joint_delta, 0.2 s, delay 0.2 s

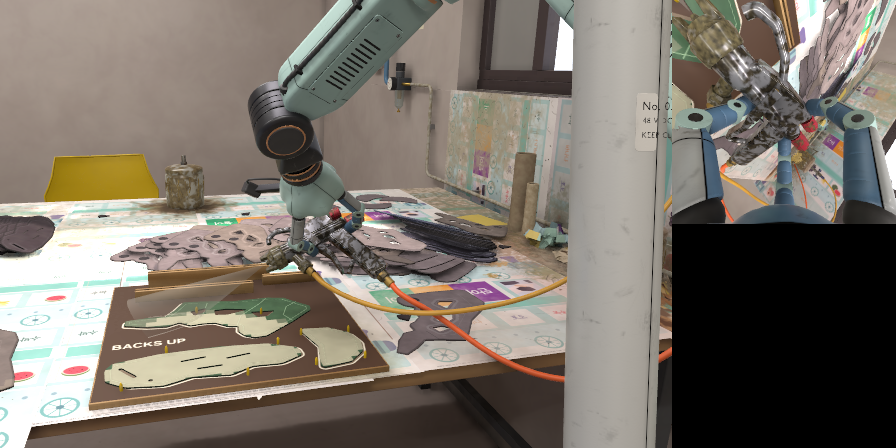R joints -48 32 95 -67 56 139, 485 310 153, 61 -33 -72, 45 -61 66, 60, tips 0 -45 145, 31 18 146, -28 17 146. Torso joints 188. Base. Camera -395 427 394, 96 -14 -26, -14 -99 2

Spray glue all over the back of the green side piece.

R515512469504492476485t500523494i464482482m534489482 B500500500
